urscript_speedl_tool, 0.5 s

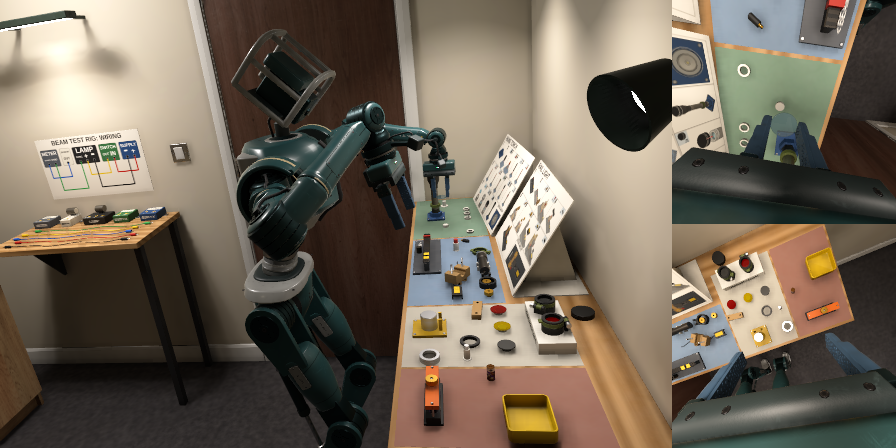R 93 360 1022, 27 96 -9, -31 0 -95, 110. L 307 585 1814, 0 100 0, -96 0 27, 35. Base. Camera 723, -5 34 94, 99 14 0

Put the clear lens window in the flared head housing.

speedl(in_tool([0.000, 0.000, 0.000, 0.00, 0.00, 0.00]), a=5) # right
rq_move(0) # right
speedl(in_tool([-0.154, 0.051, -0.126, 0.00, -0.01, -0.46]), a=5) # left
rq_move(184) # left
set_base([0.000, 0.000, 0.000])
